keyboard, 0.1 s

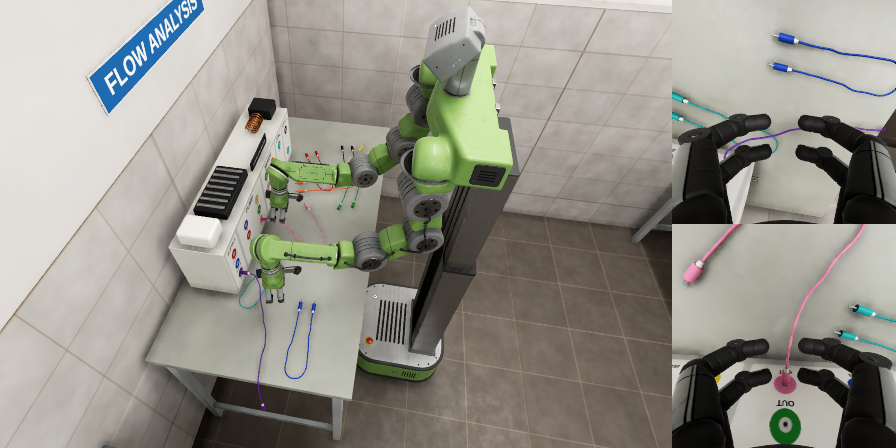R -224 1188 1004, -10 99 2, -8 1 -100, 28, tips 19 -22 131, 18 22 131, -18 22 131, -18 -22 131. L -195 1147 634, 0 100 0, 7 0 -100, 26, tips 18 21 130, 18 -21 131, -18 -21 131, -18 21 130. Base. Camera 1284, 0 78 63, 100 0 0

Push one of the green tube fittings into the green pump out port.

R> d12 r1 w15 q8 l2 x2 L> x1
